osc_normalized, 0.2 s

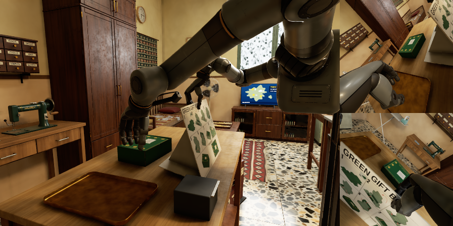R 465 -62 269, -23 -4 -97, 96 14 -23, 0, tips 17 38 123, 24 52 123, 6 51 124, -13 50 121. L 515 362 208, 7 -4 -100, -82 56 -8, 35, tips 17 -21 123, 26 -72 124, 6 -73 125, -15 -73 121. Camera 149 899 400, 42 -89 -15, -91 -42 -1

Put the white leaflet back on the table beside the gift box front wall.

[0.136, 0.004, -0.039, 0.000, 0.000, 0.000, 1.00, 0.000, 0.000, 0.000, 0.000, 0.000, 0.000, 0.000, 0.000, 0.000, 0.000, 0.000, 0.000, 0.000, 0.000, 0.000, 0.000, 0.000, 0.000, 0.26, 0.000, 0.000, 0.000, 0.000, 0.000, 0.000, 0.000, 0.000, 0.000, 0.000, 0.000, 0.000]
